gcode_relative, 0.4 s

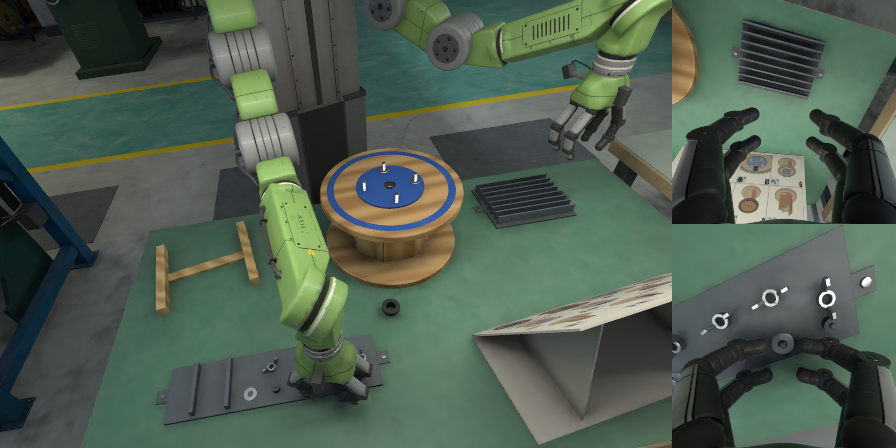R 562 -268 12, 0 0 -100, 60 80 0, 26, tips 18 -21 130, 18 21 130, -18 21 131, -18 -21 131. L 428 364 210, -1 0 -100, 9 100 0, 55, tips 18 36 147, 18 -36 147, -18 -36 147, -18 36 147. Base. Camera 841 -327 660, -68 25 -68, 42 90 -9

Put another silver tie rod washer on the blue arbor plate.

T1 G91 G1 X0.0 Y0.0 Z0.0 A0.0 B0.0 C0.0 S16.6
T1 M100 (thumb) 0.2 5.4 0.0
T1 M100 (index) 0.0 -4.9 -0.1
T1 M100 (middle) 0.0 -5.2 -0.1
T1 M100 (ring) 0.0 5.0 -0.1
T2 G91 G1 X0.0 Y0.0 Z0.0 A0.0 B0.0 C0.0 S55.7
